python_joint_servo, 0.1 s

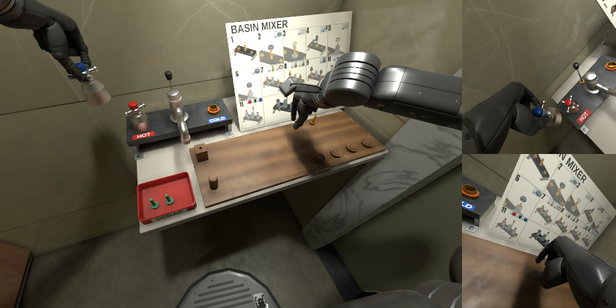R joints 110 67 -99 122 -120 74 -111, 485 -284 969, 5 -1 -100, 99 -16 5, 7, tips 16 31 124, 16 63 125, 6 44 74, -10 40 66, -21 39 59. L joints 123 47 -93 94 86 -78 42, 550 214 1126, 0 0 -100, -99 11 0, 9, tips 16 -29 124, 15 -61 125, 7 -45 63, -10 -43 56, -22 -42 51. Torso joints 244. Base. Head -11 46. Camera 113 -16 1327, 62 -13 -78, -19 -98 2
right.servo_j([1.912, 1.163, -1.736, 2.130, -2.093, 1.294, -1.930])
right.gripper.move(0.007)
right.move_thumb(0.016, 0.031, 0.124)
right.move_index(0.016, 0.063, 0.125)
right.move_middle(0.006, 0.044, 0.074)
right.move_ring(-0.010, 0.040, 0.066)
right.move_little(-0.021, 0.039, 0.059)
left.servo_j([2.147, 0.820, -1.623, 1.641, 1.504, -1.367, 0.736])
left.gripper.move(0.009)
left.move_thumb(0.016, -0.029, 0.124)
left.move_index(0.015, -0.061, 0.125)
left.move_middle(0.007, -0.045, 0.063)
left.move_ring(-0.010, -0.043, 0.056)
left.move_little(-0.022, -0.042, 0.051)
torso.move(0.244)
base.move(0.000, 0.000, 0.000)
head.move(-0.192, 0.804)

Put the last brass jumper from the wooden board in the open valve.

right.servo_j([1.893, 1.213, -1.728, 2.006, -2.082, 1.225, -2.052])
right.move_ring(-0.010, 0.040, 0.065)
left.servo_j([2.148, 0.819, -1.623, 1.640, 1.505, -1.369, 0.735])
left.gripper.move(0.000)
left.move_thumb(0.017, -0.050, 0.117)
left.move_index(0.019, -0.040, 0.117)
left.move_ring(-0.011, -0.042, 0.056)
left.move_little(-0.021, -0.042, 0.051)
